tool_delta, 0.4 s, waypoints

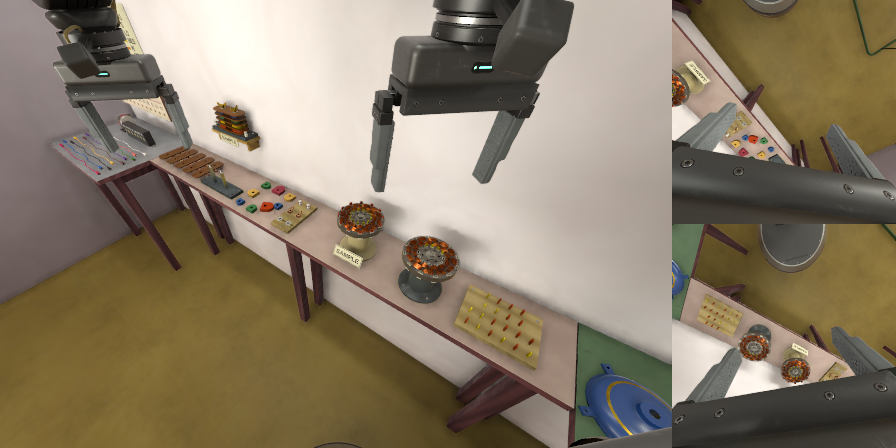R 105 152 242, 0 100 0, -99 0 -14, 110. L -317 196 411, 0 100 0, -99 0 -14, 110. Base. Head -8 43. Camera 693, 0 68 73, 100 0 0

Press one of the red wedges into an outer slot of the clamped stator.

R502501498500500500500 L503503499500500500500 B507500487
